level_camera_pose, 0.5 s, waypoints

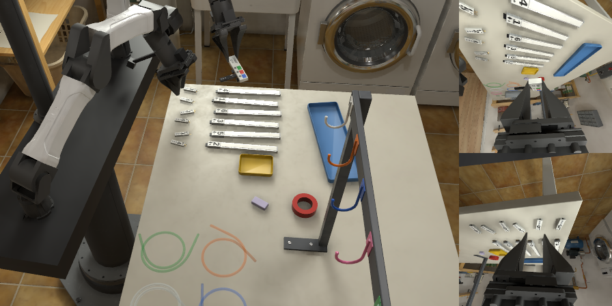R -153 911 1054, 49 86 -17, 34 0 94, 31. L 4 788 1044, 28 76 -58, 93 -7 36, 23. Camera 961, 0 75 66, 100 0 0
R462728513549586483534500594031 L501697511528576442593493536023

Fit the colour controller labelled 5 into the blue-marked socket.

R465736515548586483534499594032 L501697511528576442593493536013
